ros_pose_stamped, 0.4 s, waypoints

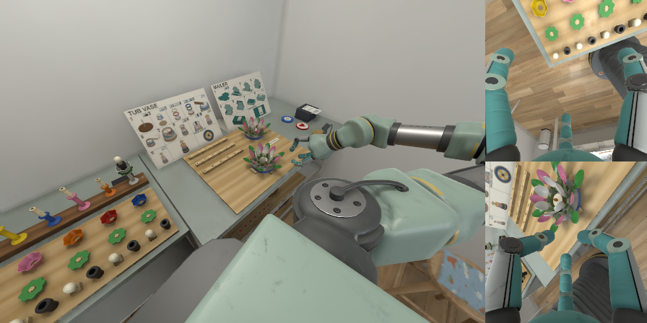R 208 -563 184, 64 -3 -77, -76 14 -63, 37, tips 0 -27 147, 23 13 147, -23 13 146. L 554 333 340, 0 0 -100, 0 -100 0, 142, tips 0 82 147, 71 -41 147, -71 -41 147. Base. Head -51 45. Camera 75 -64 615, 45 -55 -70, -77 -63 0
right_pose: {position: {x: 0.2082, y: -0.5634, z: 0.1842}, orientation: {x: -0.613, y: 0.714, z: -0.234, w: 0.246}}
right_gripper: {position: 0.0372}
right_thumb: {thumb_x: 0.0000, thumb_y: -0.0270, thumb_z: 0.1469}
right_index: {index_x: 0.0228, index_y: 0.0135, index_z: 0.1466}
right_middle: {middle_x: -0.0229, middle_y: 0.0130, middle_z: 0.1465}
left_pose: {position: {x: 0.5540, y: 0.3333, z: 0.3399}, orientation: {x: 1.000, y: 0.001, z: -0.001, w: 0.000}}
left_gripper: {position: 0.1421}
left_thumb: {thumb_x: 0.0000, thumb_y: 0.0820, thumb_z: 0.1466}
left_index: {index_x: 0.0711, index_y: -0.0410, index_z: 0.1465}
left_middle: {middle_x: -0.0711, middle_y: -0.0410, middle_z: 0.1465}
base: {forward: 0.0000, left: 0.0000, turn_left: 0.000}
head: {pan: -0.886, tilt: 0.777}

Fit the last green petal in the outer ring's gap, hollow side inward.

right_pose: {position: {x: 0.2077, y: -0.5635, z: 0.1874}, orientation: {x: -0.613, y: 0.714, z: -0.233, w: 0.246}}
right_gripper: {position: 0.0373}
right_thumb: {thumb_x: 0.0000, thumb_y: -0.0271, thumb_z: 0.1469}
right_index: {index_x: 0.0232, index_y: 0.0135, index_z: 0.1465}
right_middle: {middle_x: -0.0231, middle_y: 0.0136, middle_z: 0.1471}
left_pose: {position: {x: 0.5534, y: 0.3330, z: 0.3402}, orientation: {x: 1.000, y: 0.001, z: -0.001, w: 0.001}}
base: {forward: 0.0001, left: 0.0000, turn_left: 0.000}
